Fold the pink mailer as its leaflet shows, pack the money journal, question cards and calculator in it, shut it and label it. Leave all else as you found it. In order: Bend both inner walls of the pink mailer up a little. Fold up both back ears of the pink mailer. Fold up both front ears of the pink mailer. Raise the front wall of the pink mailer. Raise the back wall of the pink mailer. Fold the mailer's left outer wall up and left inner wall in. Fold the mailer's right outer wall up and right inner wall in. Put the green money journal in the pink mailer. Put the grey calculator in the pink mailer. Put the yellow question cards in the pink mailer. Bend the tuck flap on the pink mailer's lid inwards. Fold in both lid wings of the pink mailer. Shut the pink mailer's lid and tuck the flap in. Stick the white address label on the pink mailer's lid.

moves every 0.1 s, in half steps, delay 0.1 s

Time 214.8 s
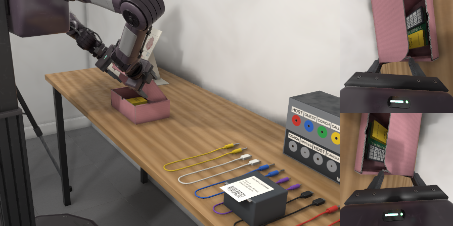C522 R485630639535565567544425550071e483539533 L460630683576565497435575487071e369544741

R488528489 L473518517e452524497
L473490538498500501500e439492506
R496504498499500498497 L482462541492502513500
R496504498499500498490 L497444534484502526500
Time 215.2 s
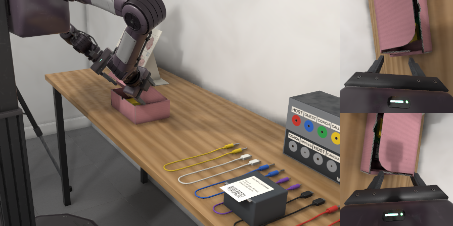C522 R484634637535565568544425549071e484542535 L455632688575566496434574486070e359548741

R496504498498498501490 L505438528479500534488
R496502498498498501490 L511428502474500543500e552426508
L518418470469500553500
R499502498500500500504 L522426434472496558500
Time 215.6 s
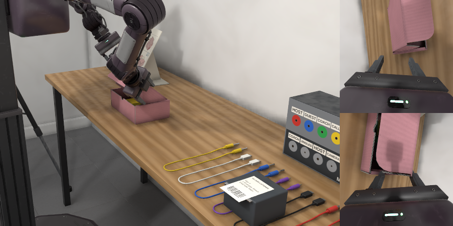C522 R483635637535565568544425550067e484542535 L457618691555582481417550476070e359534744

Re501502502 L521446403479494554500e643458472
L522474395502482535500e653460450
L522496405530472516500e660466426
L514514418541470506500e654478403
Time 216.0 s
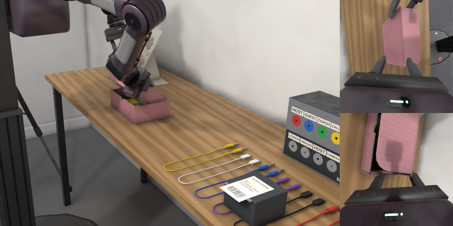C522 R483635637535565568544425549067e484543535 L461609674529593476408520466058e388524738

L508528431538472503500
L502532447532476500500e603500395
L500524461522482500500e573486408
L497514478513490501500e543484436
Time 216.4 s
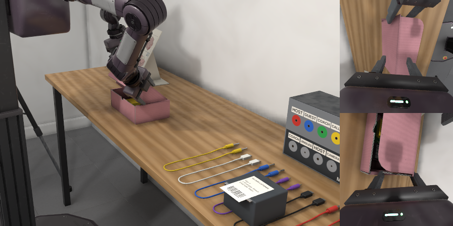C522 R484635637535564568544425549071e484543535 L464614659528596509416529454058e417521715

L497504492
hold
hold
L497504499
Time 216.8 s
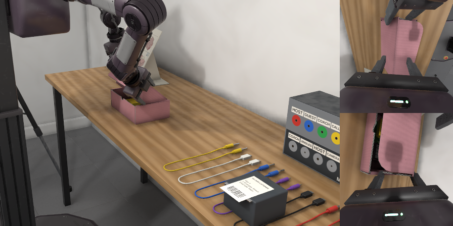C522 R484635637535564568544425549071e484543535 L464616656527595515418531452058e422519707

L495522496
L493540497502502499500
L498540501
R499502496 L503530505
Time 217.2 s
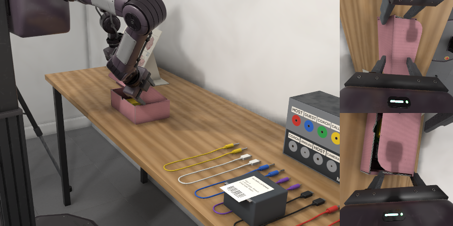C522 R484635637535565568544425549070e484543535 L463621656527595515418531453058e423522707

R510498476 L506524505
R523492455497500502500 L507520507500500500500
R522486448488500518500 L506518505
R513482452479498534500 L505516504
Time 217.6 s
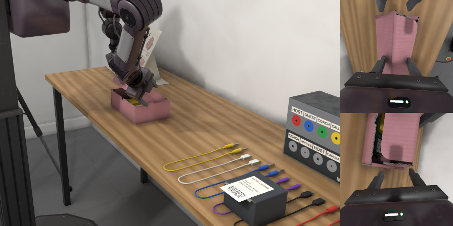C522 R487634631533567567546427551071e481539530 L465627657527595516417531453059e423526706

R509482450475500541500 L503518505500500500497
R510480447471500547500 L502520506
R513480442471500549500 L501524504
R514478439469500550500 L498530501500500500510e506510491
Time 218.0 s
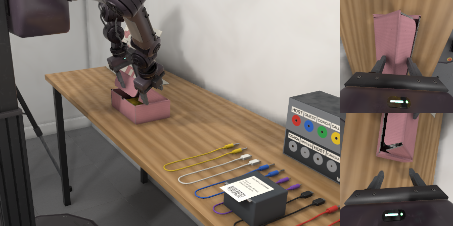C522 R489631621512583555562451561071e473529521 L466630657527595515417531453059e423528706

R510478444471500547500 L494530499500500500506e504514492
R507478454476502539500 L492526498e503516493
R505480465480502531500 L489526498496500505500
R502484474486500522500 L488526496492500513500
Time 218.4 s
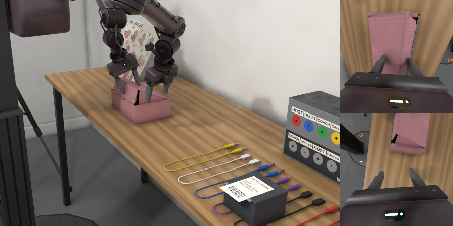C522 R492626609483591538574487566071e475528523 L466636657527595516417531453062e424530705

R500490486492498513500 L487526495489500522500
L488520496485500527500
R497498499498500501500 L491514497484500526500
L493512497487500524500
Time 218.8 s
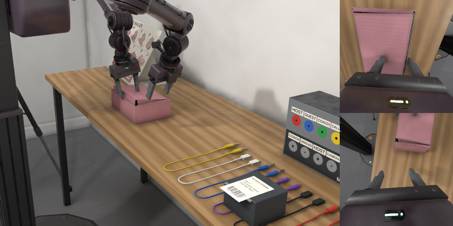C522 R492624605472591531574500567071e477529525 L464641656512599507414513451064e423534705

L494512499490500517500
L496514501492500510500
L496512501
L496508501499498503500
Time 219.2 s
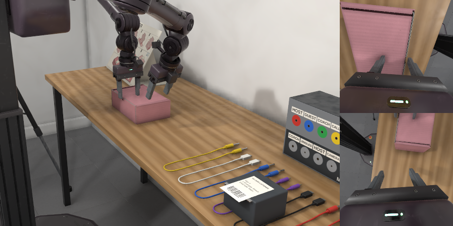C522 R492624605472591531575500567071e478529525 L464644656501600500413501451064e423536705

hold
R498500501
hold
hold
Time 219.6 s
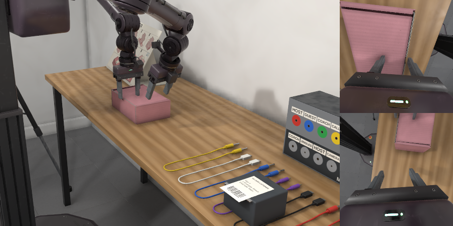C522 R492624605472591531575500567071e478529525 L464644656501600501413501451064e423537705

R503498501502500499479 L496496501
R526498499506500488500 L496452501
R554498497513498476500 L497408499e499442513
R587496496523498462500 L494426499e500450507
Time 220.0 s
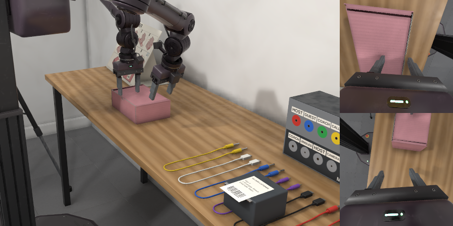C522 R497625605477591534574493567068e477528524 L464637656501600500413501450064e422535706

R615496494529498451500e469494473 L493472497e500486500
R628494492533498446500e474500479
R631492492533498446500e485502489
R629490493533500446500 L499498503
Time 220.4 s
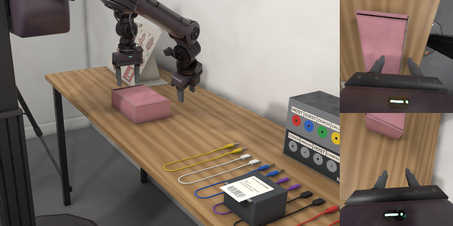C522 R522624603508584553563454562050e471527519 L463631655500600500413500450064e422529708

R628488495535500444500
R626486493533498443500
R622486491531498447500
R596488492523500462500
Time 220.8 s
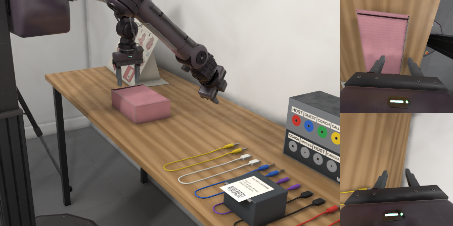C522 R547622602534563569541423550050e473529521 L463631656500600500413500450064e422529708

R565492496514500478500
R532494500506500488500
hold
hold
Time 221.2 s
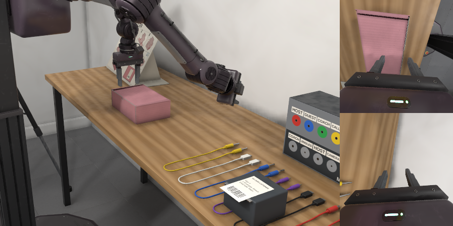C522 R563621600545547576524412540050e480533527 L464631656500600500413500450064e422529708

hold
B500500499
R500498500 B498496492
B495490480
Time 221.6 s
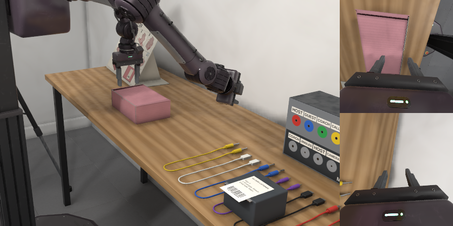C522 R563621600545547576524412540050e479533527 L463631656500600500413500450064e422529708

B492484465
B489479451
B486474441
B484470434
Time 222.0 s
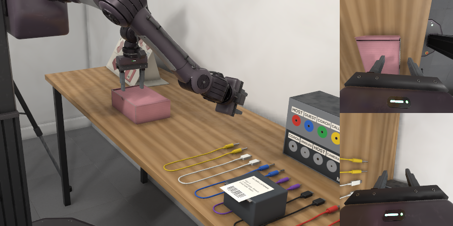C522 R561621569554547570529412537050e472533511 L469631637500600500408500461064e432529696

B483468430
B482468428
B483470430
B484472436
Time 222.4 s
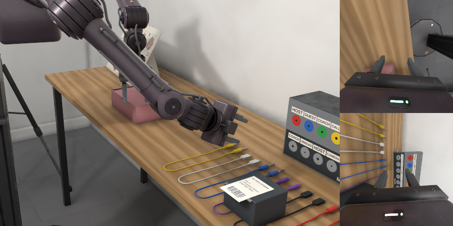C522 R549621515568547557536412530050e450533478 L474631600500600500402500482064e450529667

B486475444
R497496507 B489480455
B493486467
B497492482
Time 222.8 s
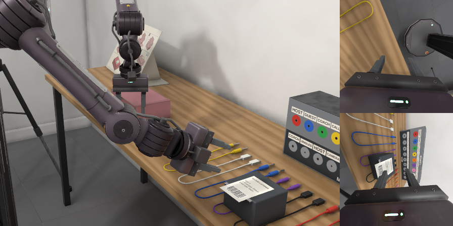C522 R534621480575547546540412524050e426533455 L472631576500600500400500497064e460529642

hold
hold
hold
hold
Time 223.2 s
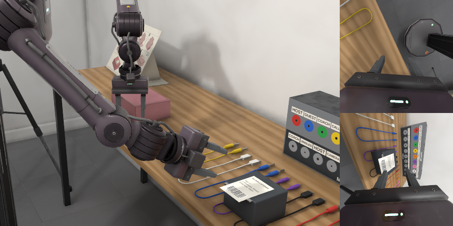C522 R531621474577547544541412523050e422533451 L472631572500600500400500500064e461529637

hold
hold
hold
hold
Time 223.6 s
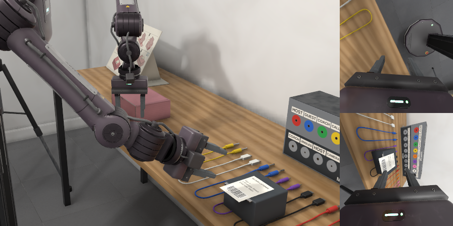C522 R530621473577547544541412523050e422533452 L471631571500600500400500500064e461529637

hold
hold
R494530499
R495558496
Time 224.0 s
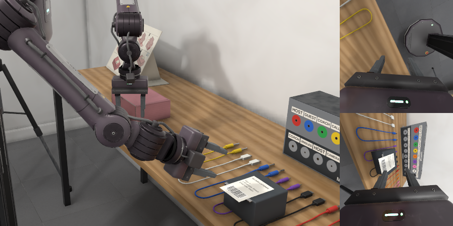C522 R531621474577547544541412523050e422533451 L472631571500600500400500500064e461529637

R496544501
hold
R497498502
hold
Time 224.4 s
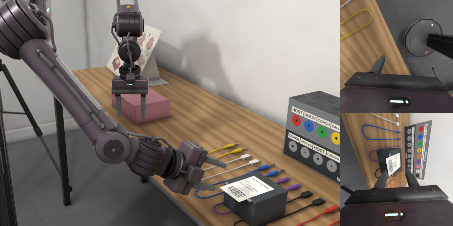C522 R530629473577547544541412523050e427538454 L472631571500600500400500500064e461529637

R498500501
R507516500
R520532501
R531540506
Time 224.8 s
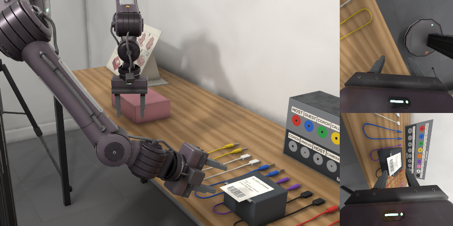C522 R531631473577547544541412523050e428539454 L471631571500600500400500500064e461529637

R535540512
R530528516
R521516517
R511504509
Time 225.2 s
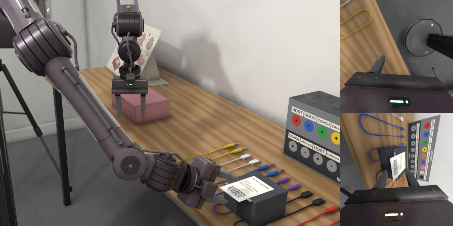C522 R538640475576547544541412523050e436548461 L472631571500600500400500500064e461529637

hold
hold
R497496502499500498460
R497498502499500498460
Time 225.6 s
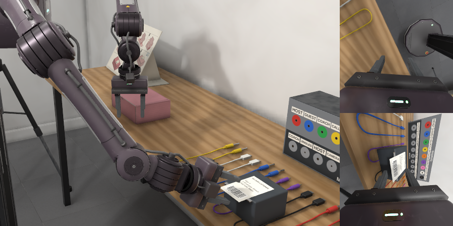C522 R540640475577547544541412523050e438550462 L471631571500600500400500500064e461529637

R497498502500500500460
hold
hold
R497496502500500500462
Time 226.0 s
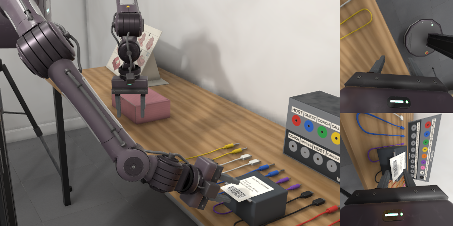C522 R540641476577547544540412523038e437550462 L472631571500600500400500500064e461529637

hold
hold
hold
hold
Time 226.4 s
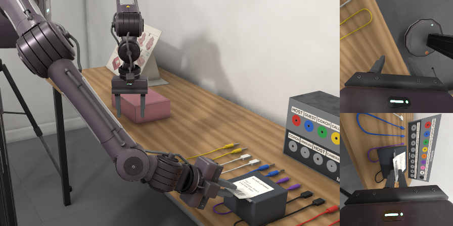C522 R540641476577547544541412523002e437550462 L472631571500600500400500500064e461529637

hold
hold
R496480501 L498498528497498499500
R494454499 L496496561493496497500
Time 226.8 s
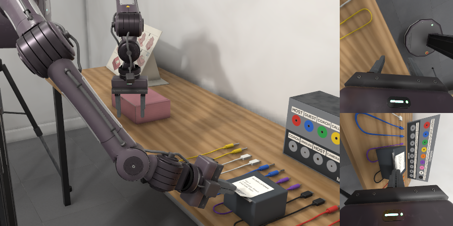C522 R540640476577546544540411523000e437550462 L471631571500600500400500500064e461529637

R484420494 L494492597489492498500
R474398491 L492492622486490497500e465488639
R470392489 L492492632484490499500
R471402493 L492492632484490499500
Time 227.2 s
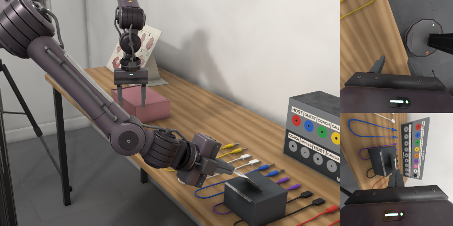C522 R537622474577547544540412523000e429538455 L471630594502600491400502493064e457527660

R478438518e469480487 L495494630486488497500e412486629
R486476551 L495494630486488497500e399486614
R487496587 L496494632484490499500e385490604
R482496612 L496492632484490499500e381500585
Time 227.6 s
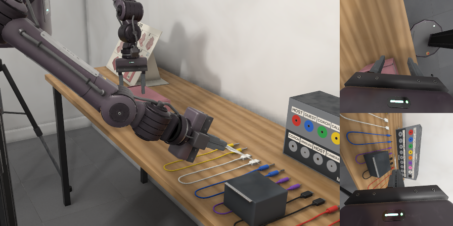C522 R533612481577547544541412523000e419530450 L470628622505598480401502485064e438524690

R479492621 L494492633486488497500e383500566
R479494621 L492492632486488497500e387502551
R479496621 L495492630485490496500e394516537
R479496621 L496492632486490497500
